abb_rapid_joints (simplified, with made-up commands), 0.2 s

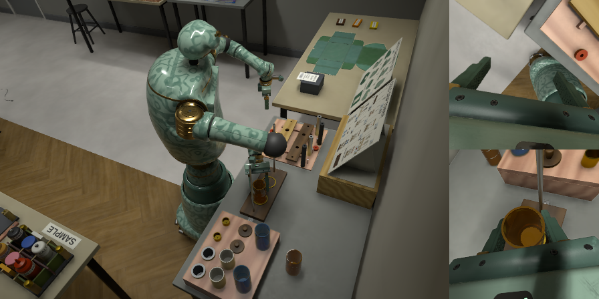R joints 86 14 -137 113 -153 123 -26, 304 -254 101, 8 -76 -64, -100 -9 -1, 58. L joints 30 71 -49 117 90 -93 69, 356 364 115, 0 0 -100, 0 -100 0, 110. Torso joints 333. Base. Camera 321 -1088 1234, -12 69 -72, 99 5 -11
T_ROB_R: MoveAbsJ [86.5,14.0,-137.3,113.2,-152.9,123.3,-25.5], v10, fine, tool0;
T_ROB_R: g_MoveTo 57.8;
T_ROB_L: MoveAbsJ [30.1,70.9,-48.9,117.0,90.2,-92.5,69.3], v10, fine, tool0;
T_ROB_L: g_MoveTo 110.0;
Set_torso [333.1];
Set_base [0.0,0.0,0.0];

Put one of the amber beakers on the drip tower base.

T_ROB_R: MoveAbsJ [86.5,13.6,-137.5,113.4,-153.0,123.6,-25.0], v10, fine, tool0;
T_ROB_R: g_MoveTo 73.8;
T_ROB_L: MoveAbsJ [30.6,70.8,-48.9,117.2,90.7,-93.1,69.8], v10, fine, tool0;
T_ROB_L: g_MoveTo 80.0;
Set_base [0.2,0.1,0.0];
